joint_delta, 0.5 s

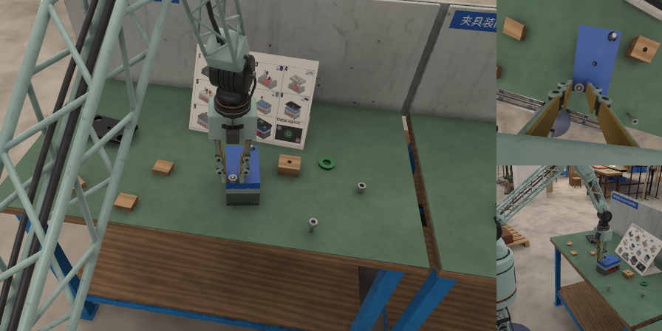R joints 9 45 107 0 27 -21, 770 -120 122, 0 0 -100, 19 -98 0, 37. Torso joints 253. Base. Camera 10 -265 943, 69 9 -71, 15 -99 2

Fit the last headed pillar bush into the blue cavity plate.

R510488488500524489500 B500500500
